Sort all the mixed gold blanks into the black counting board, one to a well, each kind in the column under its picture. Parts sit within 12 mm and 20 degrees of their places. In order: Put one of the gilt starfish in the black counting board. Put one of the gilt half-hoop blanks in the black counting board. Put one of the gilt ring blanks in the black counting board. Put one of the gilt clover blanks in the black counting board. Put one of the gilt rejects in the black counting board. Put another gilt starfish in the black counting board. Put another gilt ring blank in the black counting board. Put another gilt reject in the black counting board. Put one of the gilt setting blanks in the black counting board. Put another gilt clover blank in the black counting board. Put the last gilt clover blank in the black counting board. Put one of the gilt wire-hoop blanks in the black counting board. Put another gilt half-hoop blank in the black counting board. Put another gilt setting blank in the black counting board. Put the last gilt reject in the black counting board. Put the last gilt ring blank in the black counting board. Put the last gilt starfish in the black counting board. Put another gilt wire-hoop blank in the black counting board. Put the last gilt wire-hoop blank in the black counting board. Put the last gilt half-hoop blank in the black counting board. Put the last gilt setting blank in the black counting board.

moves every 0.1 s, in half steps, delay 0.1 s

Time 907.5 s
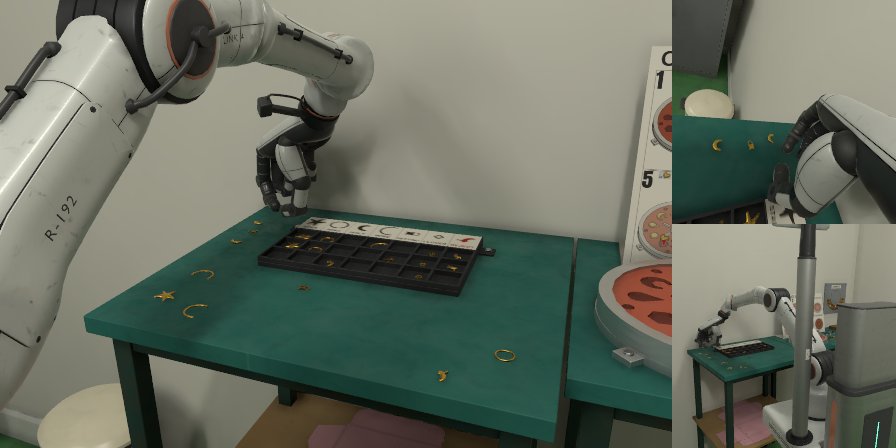C520 R470581493496600496437501578007t525546654i525588657m509562605r486557594l470555585e460510379

R467502523501470504500
R482510511501482502500
R494520502
R499514496t500499500
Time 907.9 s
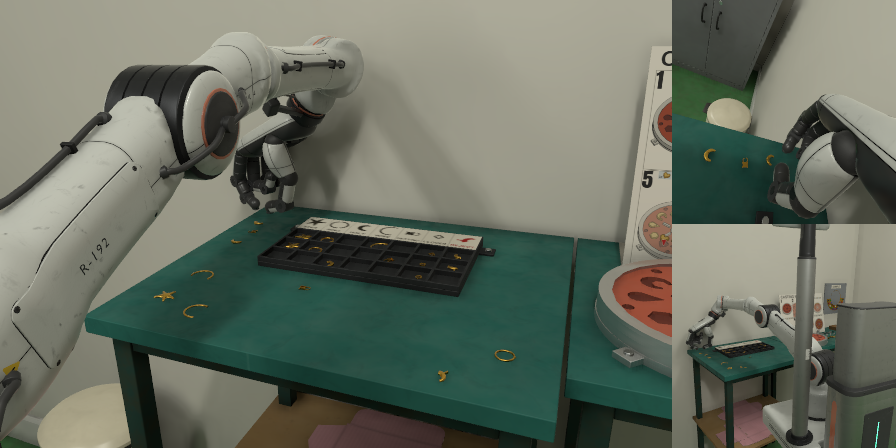C520 R463583498496600495423500564007t525546654i525588657m509562605r486557594l470555585e461523386

hold
hold
hold
R491506488501506502500
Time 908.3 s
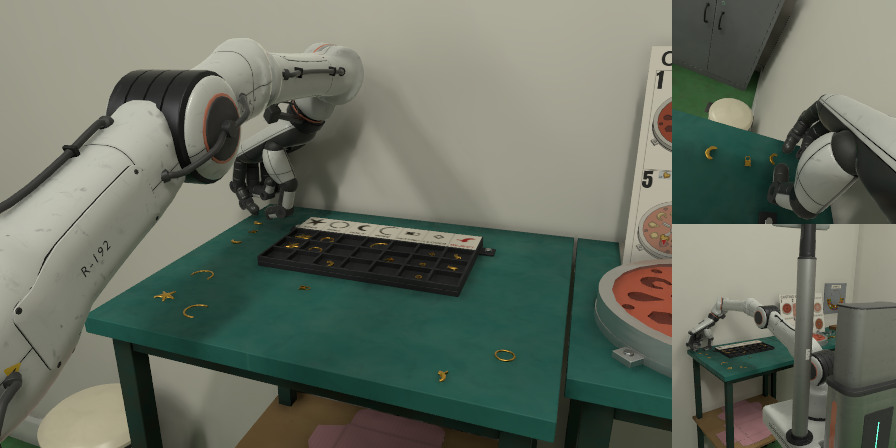C520 R463584497495600495424500565008t525545654i525588657m509562605r486557594l470555585e461523385

R484512479501510502500
R487510483500508500500
R496508491
R499506496
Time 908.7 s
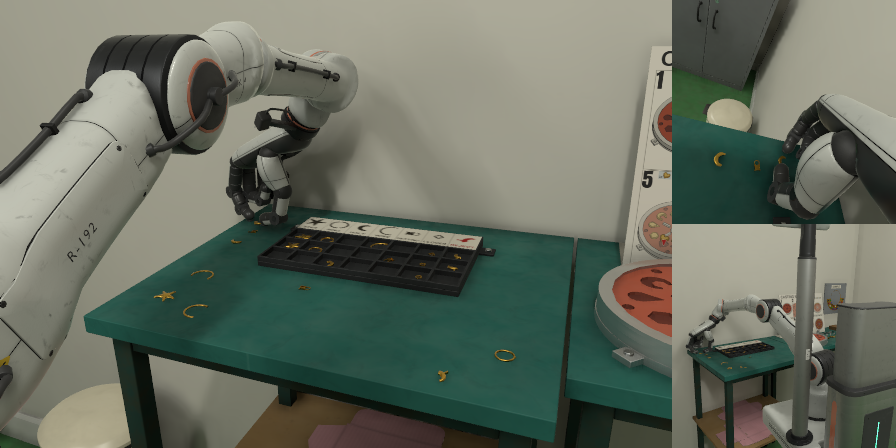C520 R461587495494600495427499568008t525545654i525588656m509562605r486557594l470555585e459514381

hold
hold
Rt500505501i500496501
hold
Ri500496500
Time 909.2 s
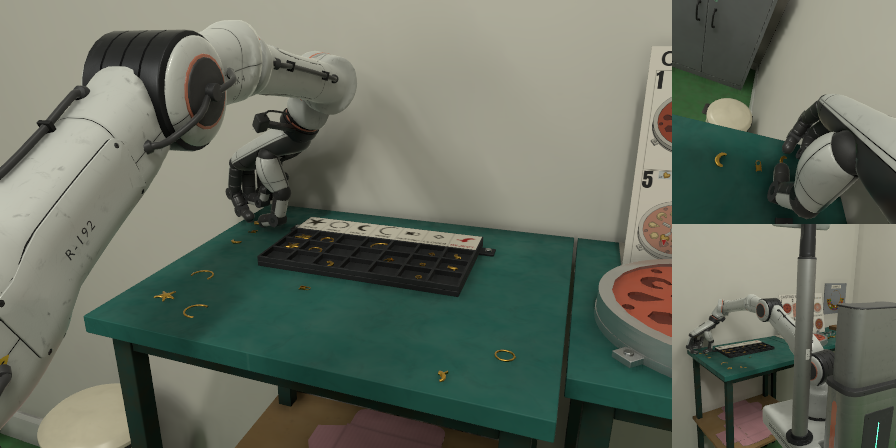C520 R461587495494600495427499568003t525549655i525585656m509562605r486557594l470555585e459514381

Rt500503500i501495500
hold
Rt500502500i501496500
R501504498t500499499i500499499r500500499l501500499
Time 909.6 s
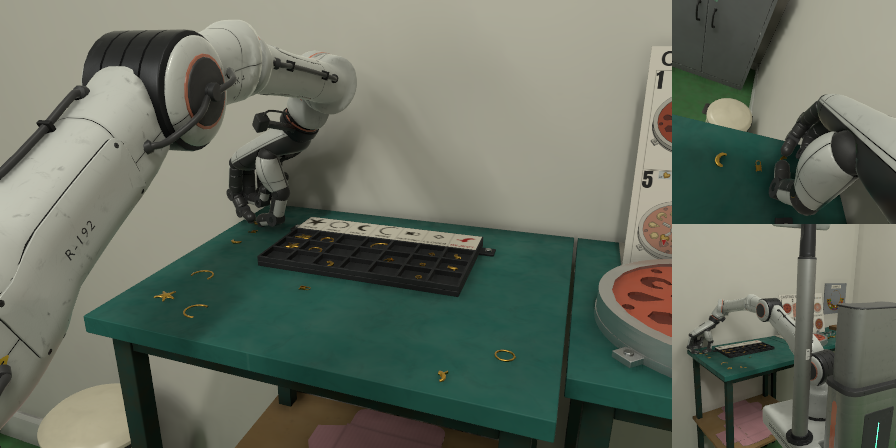C520 R461587495494600495427499568000t525550655i526582657m509562605r486557594l470555585e459514381

Rt500502498i500497498m500500497r500500496l501501497
Rm500499495l501500496
Rt500503499r500500496l501500496
Rm500500495r500500496l501500496
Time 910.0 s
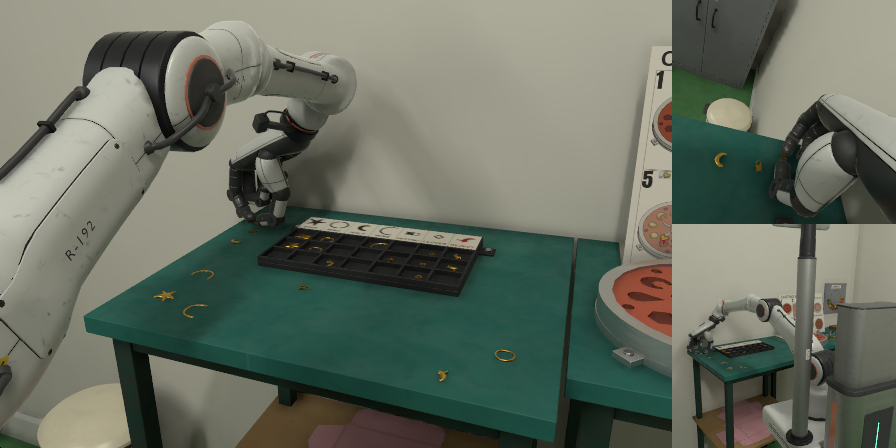C520 R461587495494600495427499568000t525550654i526582656m509562601r486557591l470556582e459514381

Rm500500495r500500496
Rr499500496l500501497
R501494498m500500496r499501496l500501497
R501488498
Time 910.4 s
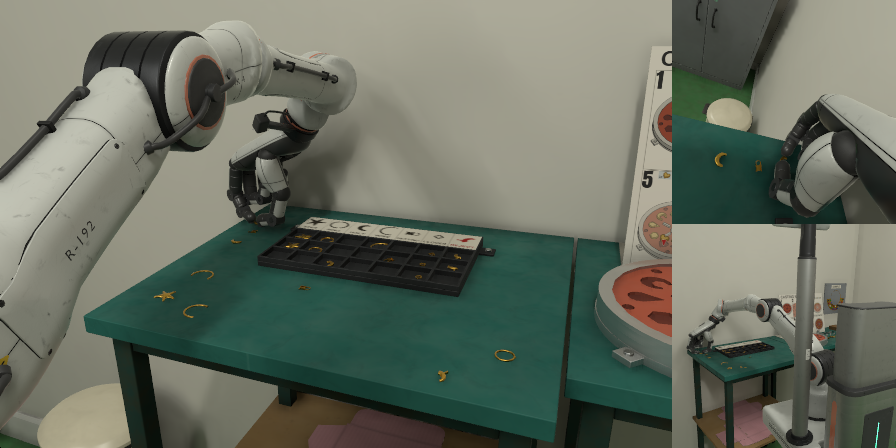C520 R461587495494600495427499568000t525550654i526582656m509562596r486557586l470557578e459514381

R511478493500504500500m500501497r500501497l500501497
R527468485500512500500m500501497r500502498l500501498
R551470472502520499500m500501498
R575484462502526499500r499502499
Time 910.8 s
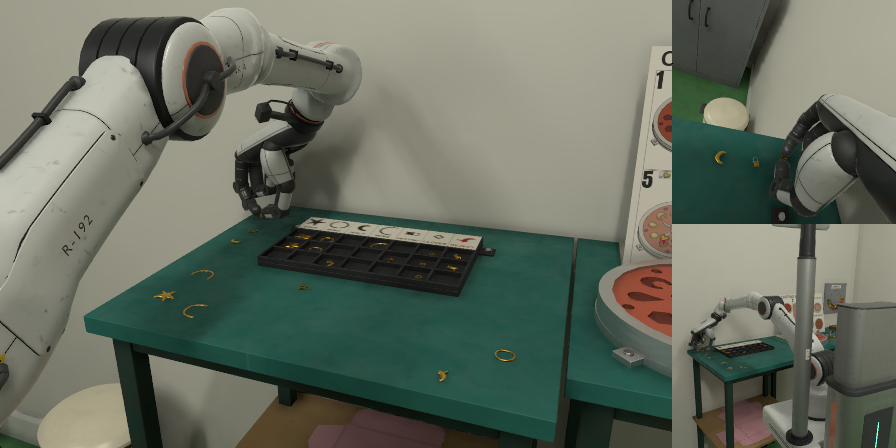C520 R465582493494600496431499573001t525550654i526582656m509563592r486559582l469558574e459511379

R593494453500530500500
R604498448500534500500
R608498445500536500500
R609498443500536500500
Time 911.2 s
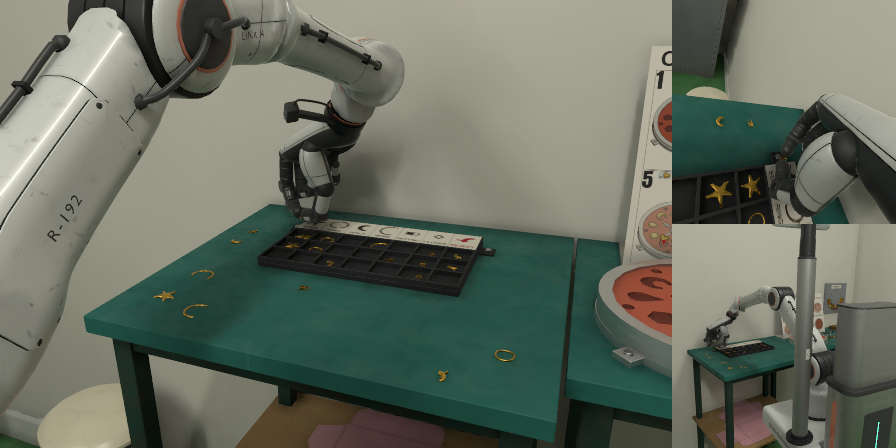C520 R488581482493600498454499589001t525550654i526582656m509563591r485560582l469558574e465499367

R593498443499534498500
R567498439499534498500
R532496434499534498500
R501496425499534496500
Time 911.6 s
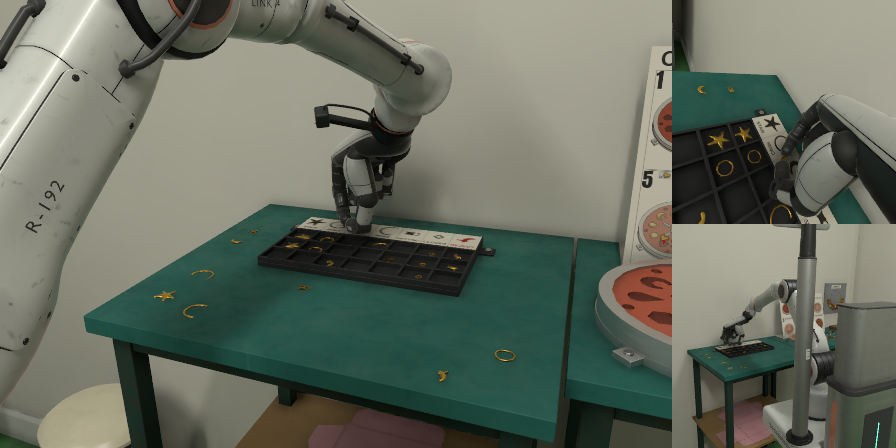C520 R503581471492600500475498597001t525550654i526582656m509563591r485560582l469558574e466493359

R479496429499532498500
R474498439498530499500
R475500453498528499500
R478498462498522499500
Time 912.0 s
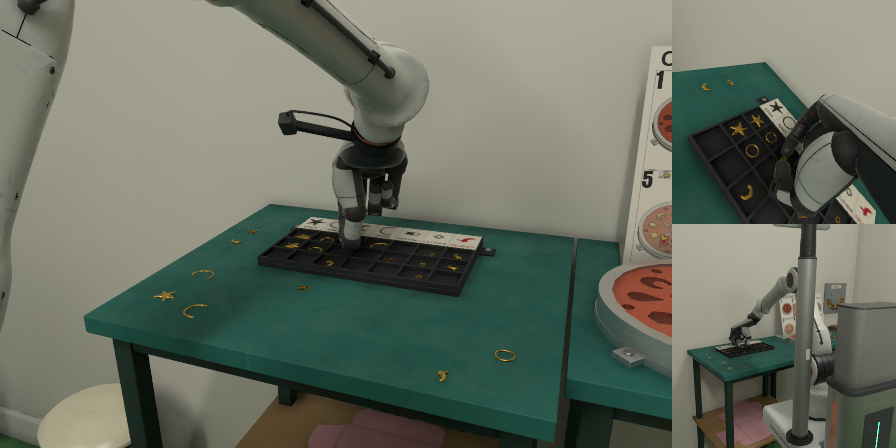C520 R499581456492600502503498600001t525550654i526582656m509563591r485560582l469558574e455479342

R485500475498514499500
R493506489
R497508497
hold
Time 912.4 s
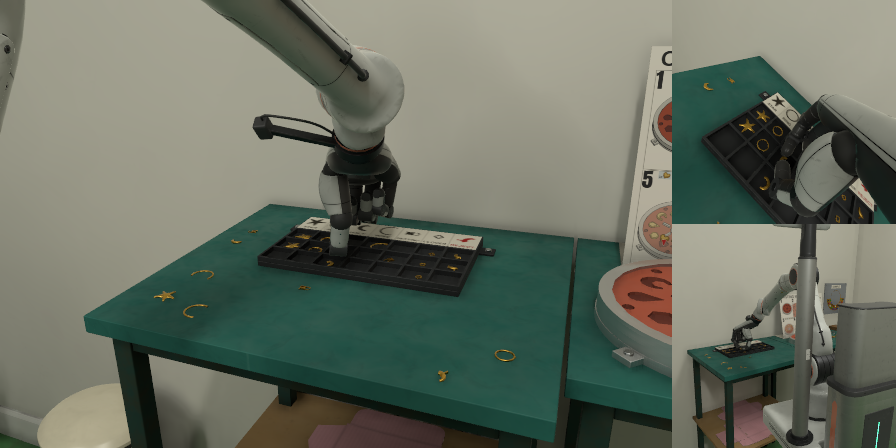C520 R497582453493600502510499600001t525550654i526582656m509563591r485560582l469558574e452477339

hold
hold
R500496500t500501500i500498499
Rt501500500i500499500
R498496499t500499500i500501500
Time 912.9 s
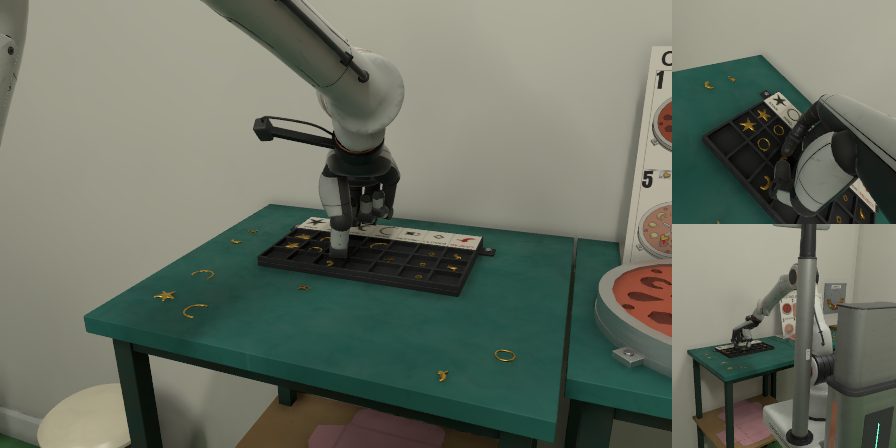C520 R497582453493600501509499600001t525550654i526582656m509563591r485560582l469558574e452477339

Rt500498500i500502500
R499496498t500497500i500503500
Rt499496500i499505500m500499505r500498503l501498503
Ri499505500m500500508r501496505l501497504
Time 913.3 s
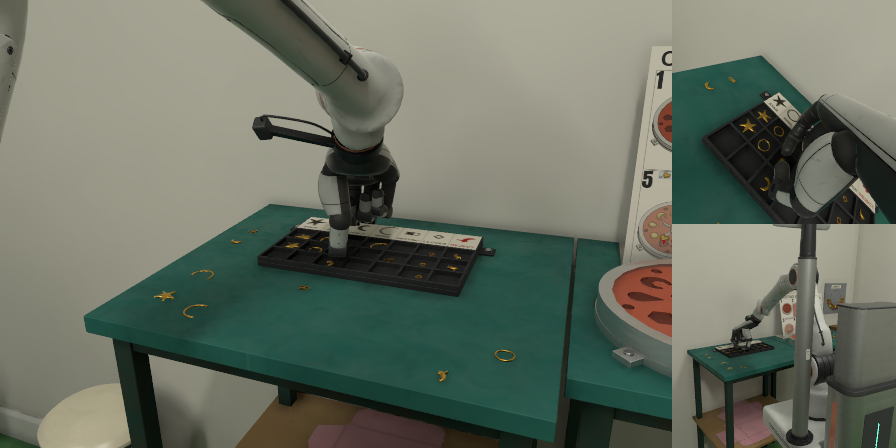C520 R497582453493600501509499600003t525548654i526583656m509563591r485560582l469558574e452477339

Rm500500509r500498509l501498508
Rt500501500i500499500m500500503
R499492498m499500503r500501505
R499486496500498500500m499500503r500500503l500500502
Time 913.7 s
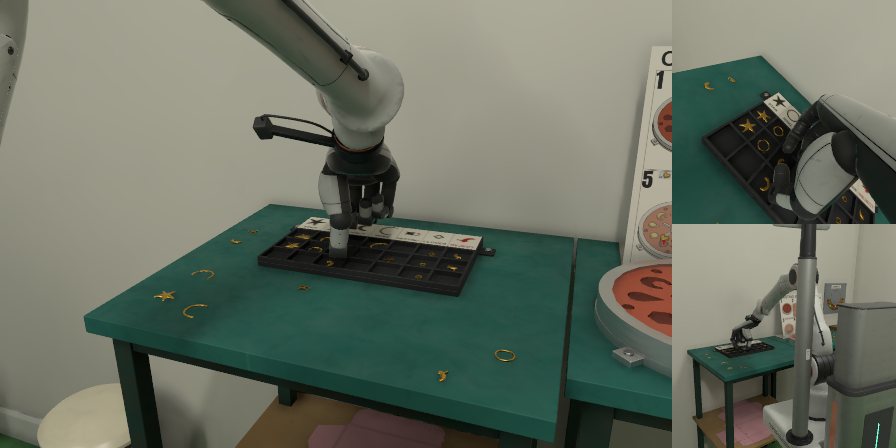C520 R497582453493600501509499600007t524546654i525587656m509562600r486557591l470555582e452477339

R495484487500486500500l500500502
R490490478500470500500m500500503
R487494472500452500500m500500503r500500501
R487498472500442500500
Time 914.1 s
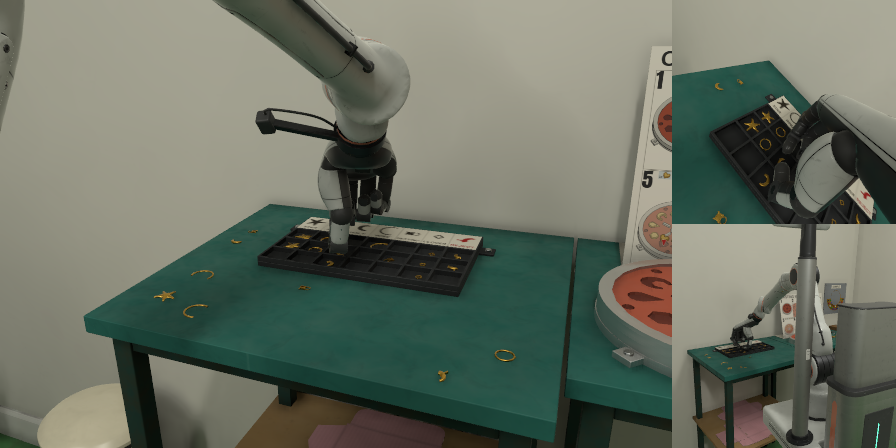C520 R496580450494600500493499600006t524547654i525587656m509562603r486557593l469555584e453477338

R486498471501438502500
R483498465499436502500
R482500461499434502500
R479500460497434503500
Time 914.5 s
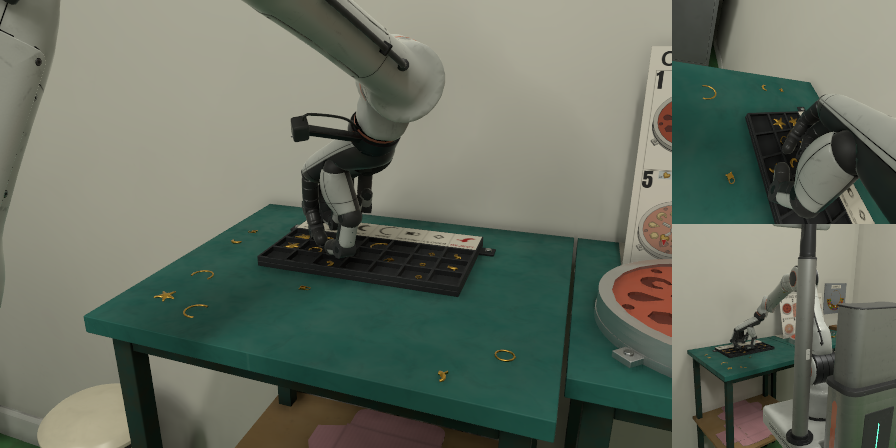C520 R492579443495600498449499586006t524547654i525587656m509562605r486557594l469556585e459480342

R480500462497434503500
R483502465497436503500
R486508471497436503500
R488512476497436503500
